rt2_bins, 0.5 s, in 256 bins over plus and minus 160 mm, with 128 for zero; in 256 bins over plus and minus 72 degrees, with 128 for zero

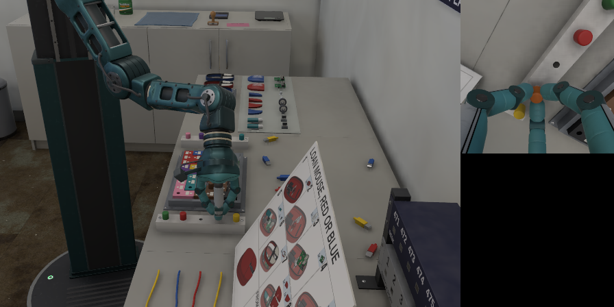R 503 296 52, 0 0 -100, -98 19 0, 10, tips 0 -14 152, 11 6 152, -11 6 153. Base. Camera 1399 95 687, -85 22 -47, 24 97 0

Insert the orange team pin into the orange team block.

0 100 135 158 127 128 131 255 128 128 128 128 128 128 128 128 128 128 128 128
